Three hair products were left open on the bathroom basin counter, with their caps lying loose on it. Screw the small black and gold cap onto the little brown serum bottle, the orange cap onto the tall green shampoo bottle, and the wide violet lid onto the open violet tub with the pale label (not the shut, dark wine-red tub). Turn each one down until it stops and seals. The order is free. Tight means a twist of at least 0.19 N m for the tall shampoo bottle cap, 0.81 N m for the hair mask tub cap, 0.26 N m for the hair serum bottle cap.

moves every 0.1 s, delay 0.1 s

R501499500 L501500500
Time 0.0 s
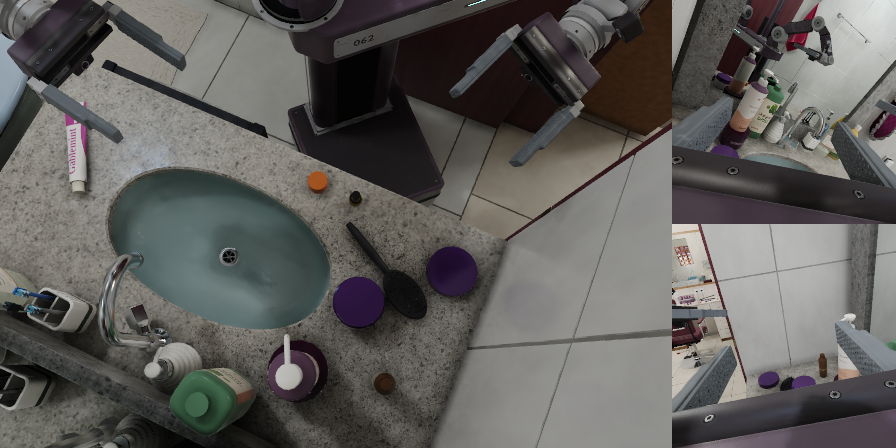C576 R445642326583510446446491416110e437596375 L548655322429507430432468566110e592588382

R504503498501499500500 L499502499500502498500
R507509494501498500500 L495506497501505494500
R512517487502497500500 L491511494502508489500
R517525482504496500500 L487515492502512484500
R522533477505496501500 L486519490501515479500
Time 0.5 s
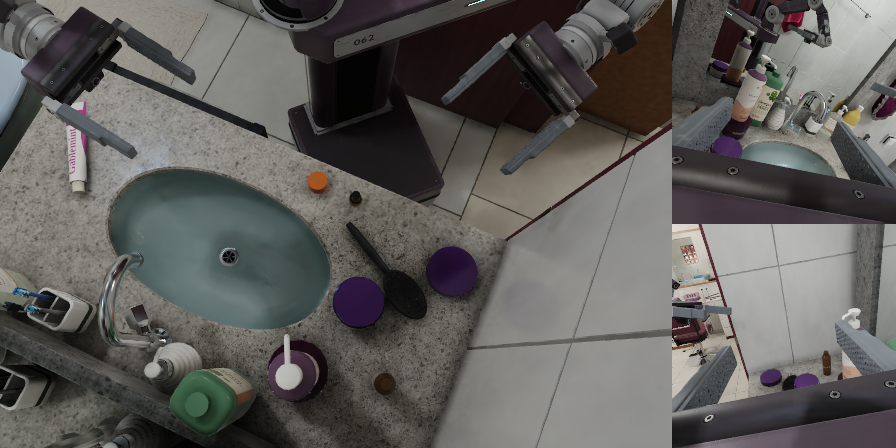C576 R449648322585510449450494414110e436597372 L545659320424517437435475571110e590588382

R526538474506496502500 L486522488500517474500
R529541472506496502500 L487522488498518470500
R531542472505496503500 L489520489496519468500
R531542472504497504500 L491518489493520468500
R531541472504498504500 L493517488491521469500
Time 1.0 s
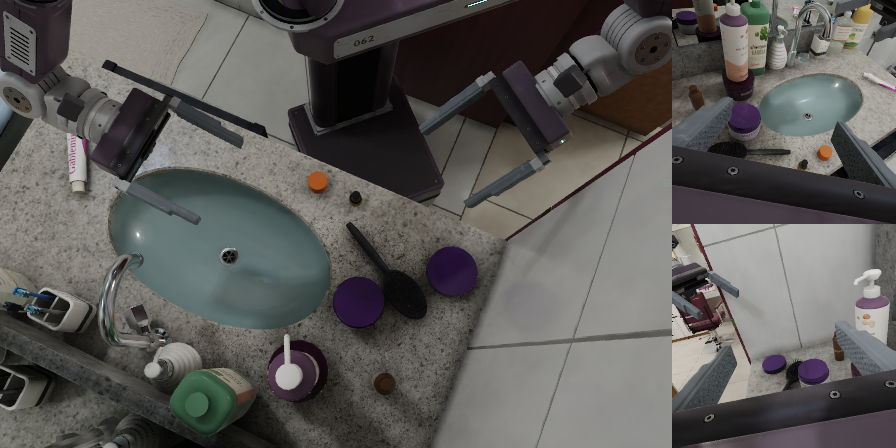C576 R463670307589517458457501410110e435606358 L537670313426556461458508591110e582586382

R532541473504499504500 L496517487491524470500
R533541472503500505500 L499516485491526470500
R532539473501500505500 L504517482493527471500
R531537474501500506500 L510518479497526473500
R528532477500501505500 L518519477502522474500
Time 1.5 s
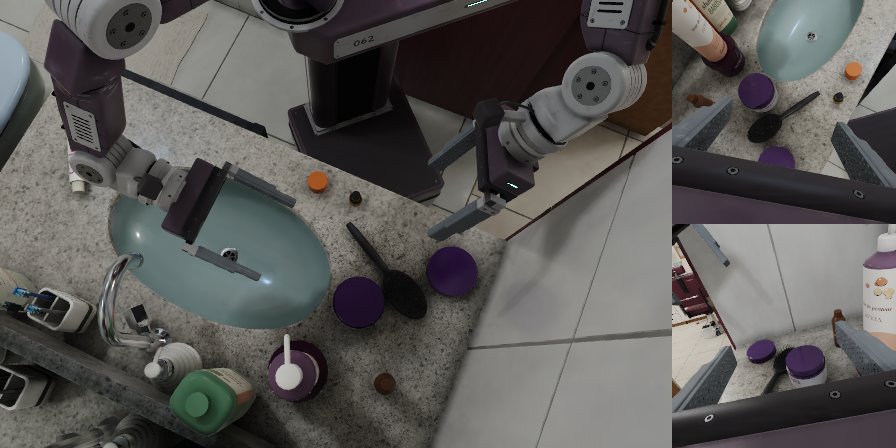C576 R481692291589525462460503409110e440617341 L536680304452586480516530594110e573590375

R526527480500501504500 L525519476506515475500
R523521485500501504500 L529520478507506477500
R521516489 L530521481507499480500
R517511493 L528525486505495483500
R513507495 L523530490503493487500
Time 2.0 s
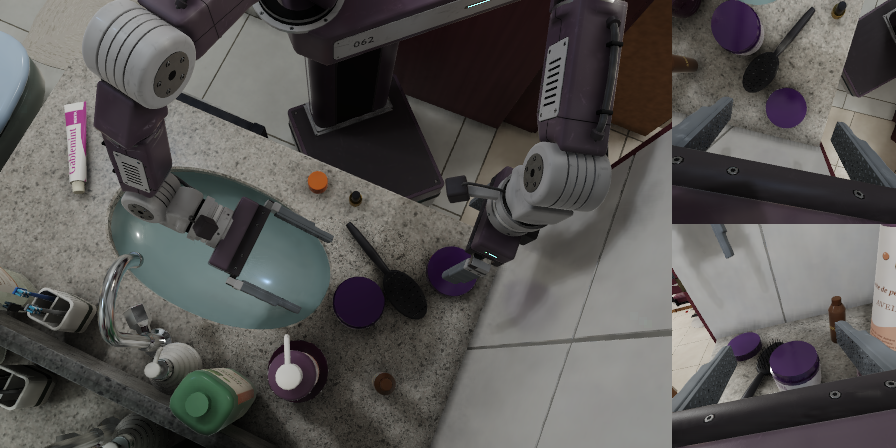C576 R494705282587531461459501409110e448625331 L549691292489599498539506592110e566613357

R508503498 L515530494501494492500
L508528498500497496500
L504522500
L501516502
L501509502
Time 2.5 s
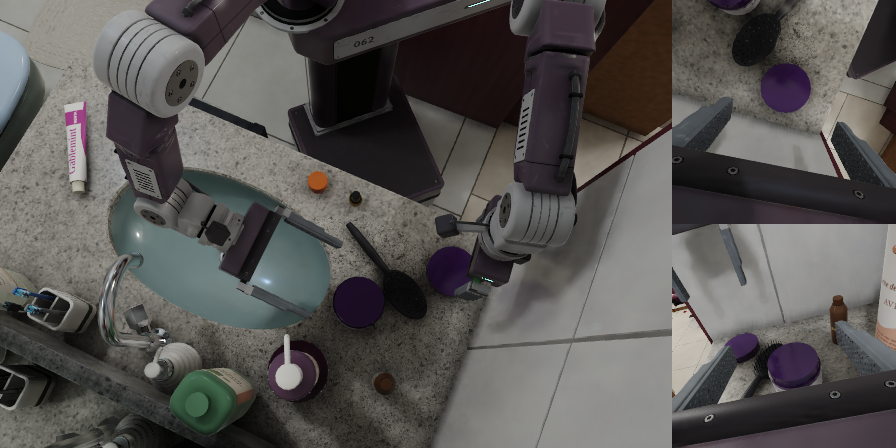C576 R496706281587531461459501409110e450627329 L555706289500600500533500594110e564629352

hold
hold
hold
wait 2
R501498502 L501499503
L501498504
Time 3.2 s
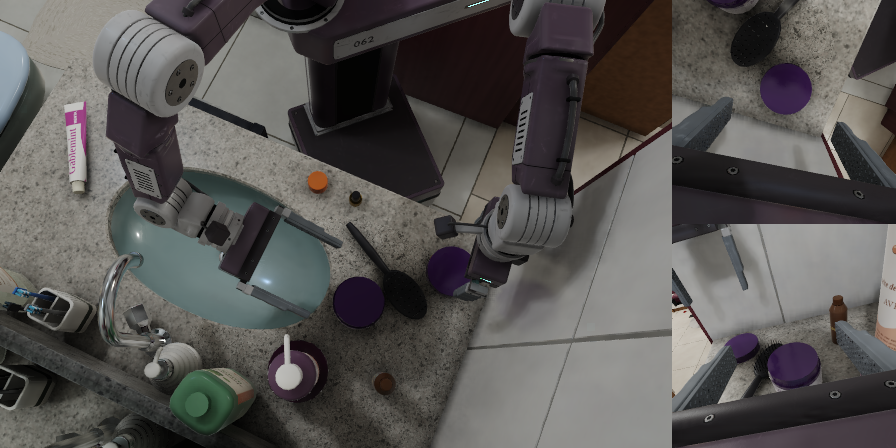C576 R496706281587531461459501409110e450627329 L555708289500600500533500594110e564629352

R501498502
hold
hold
hold
R501501501 L501501502
R501506502e500508500 L501507502e499511499
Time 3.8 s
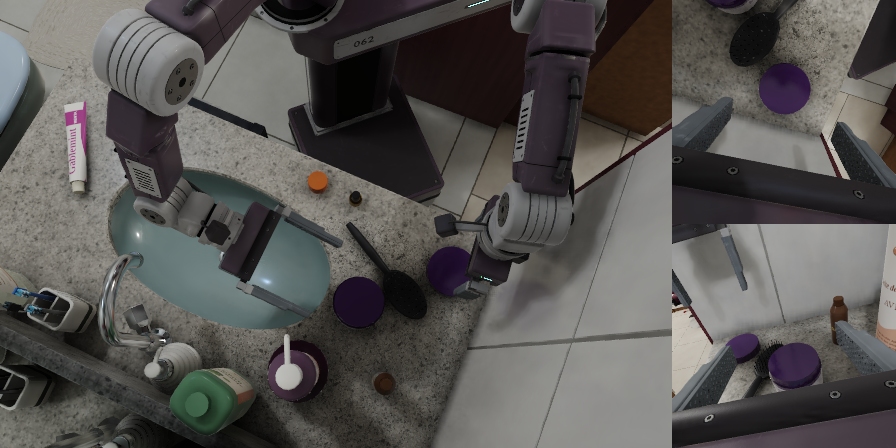C576 R496706281587531461459501409110e450626329 L555708289500600500533500594110e564628352

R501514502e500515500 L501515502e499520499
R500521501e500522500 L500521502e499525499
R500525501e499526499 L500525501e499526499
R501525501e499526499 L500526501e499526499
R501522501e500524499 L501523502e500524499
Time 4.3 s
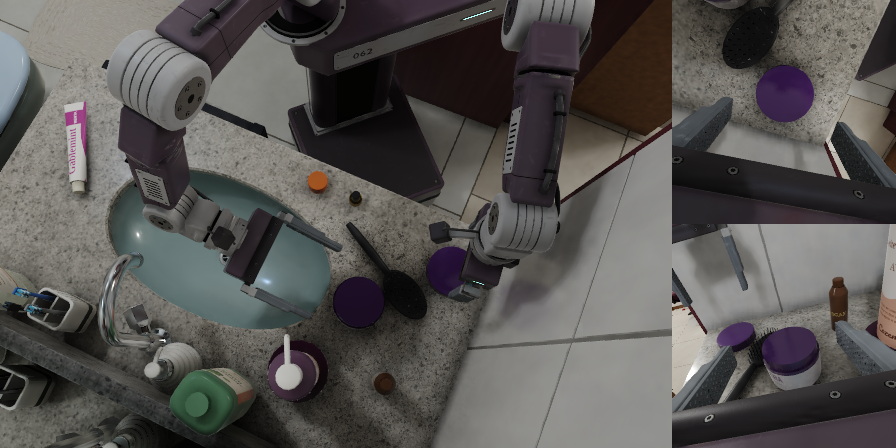C576 R496718281587531461459501409110e450638329 L555720289500600500533500594110e564640352

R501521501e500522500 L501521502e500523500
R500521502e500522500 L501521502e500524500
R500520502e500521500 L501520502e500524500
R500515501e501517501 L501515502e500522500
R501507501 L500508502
